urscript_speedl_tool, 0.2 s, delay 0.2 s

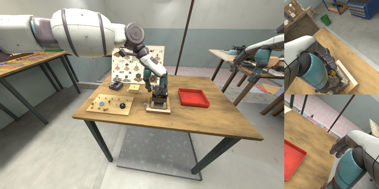R 489 198 426, 0 100 -1, 13 1 99, 90, tips 22 3 153, 34 113 155, 9 113 154. L 58 278 396, -2 100 0, -94 -2 35, 16, tips 21 -40 153, 34 -76 154, 9 -76 155. Base. Head 4 38. Camera 418, 0 61 79, 100 0 0

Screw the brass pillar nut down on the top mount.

speedl(in_tool([0.000, 0.000, 0.000, 0.00, 0.00, 0.00]), a=5) # right
rq_move(62) # right
set_thumb([0.000, 0.000, 0.000]) # right
set_index([0.000, 0.000, 0.000]) # right
set_middle([0.000, 0.000, 0.000]) # right
speedl(in_tool([0.002, 0.001, -0.002, 0.02, 0.00, -1.18]), a=5) # left
rq_move(221) # left
set_thumb([0.000, 0.000, 0.000]) # left
set_index([0.000, 0.000, 0.000]) # left
set_middle([0.000, 0.000, 0.000]) # left
set_base([0.000, 0.000, 0.00])
set_head([0.00, 0.00])
